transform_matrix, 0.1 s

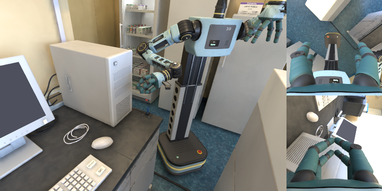R 293 -564 258, 19 -93 -31, 26 -26 93, 0, tips 19 -6 132, 19 7 132, -19 8 131, -19 -8 131. L 410 -40 513, 0 0 -100, 0 -100 0, 112, tips 19 66 131, 19 -66 131, -19 -66 131, -19 66 131. Camera 949 -759 612, -82 27 -50, 28 96 5
right matrix: 0.946 0.264 0.190 0.293 0.259 -0.257 -0.931 -0.564 -0.197 0.930 -0.311 0.258; gripper: 0.000; thumb: 0.019 -0.006 0.132; index: 0.019 0.007 0.132; middle: -0.019 0.008 0.131; ring: -0.019 -0.008 0.131
left matrix: 1.000 0.000 -0.002 0.410 0.000 -1.000 0.001 -0.040 -0.002 -0.001 -1.000 0.513; gripper: 0.112; thumb: 0.019 0.066 0.131; index: 0.019 -0.066 0.131; middle: -0.019 -0.066 0.131; ring: -0.019 0.066 0.131

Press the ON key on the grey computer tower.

right matrix: 0.966 0.081 0.245 0.302 0.251 -0.071 -0.965 -0.603 -0.061 0.994 -0.089 0.314; thumb: 0.019 -0.002 0.130; index: 0.019 0.001 0.129; middle: -0.019 0.005 0.130; ring: -0.019 -0.005 0.130
left matrix: 1.000 0.000 -0.001 0.410 0.000 -1.000 0.001 -0.039 -0.001 -0.001 -1.000 0.513
